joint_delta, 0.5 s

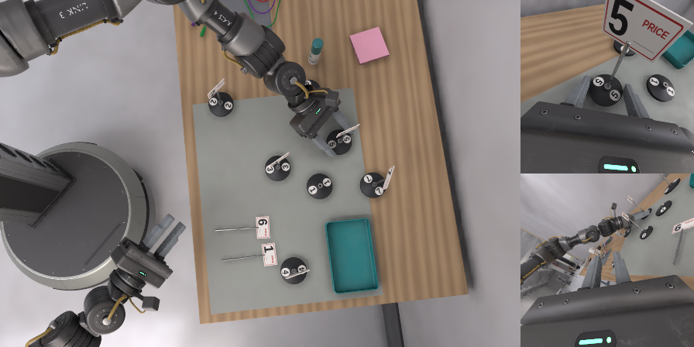R joints 58 0 -87 81 -3 9 -79, 465 279 140, -1 100 0, 74 0 -68, 22. L joints 73 73 -112 71 4 3 -84, 616 660 17, 82 0 -57, 0 -100 0, 60. Torso joints 736. Camera 623 359 1037, -10 12 -99, 78 63 0

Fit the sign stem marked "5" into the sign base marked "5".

R500500500500500501500500 L499500500499500501500516
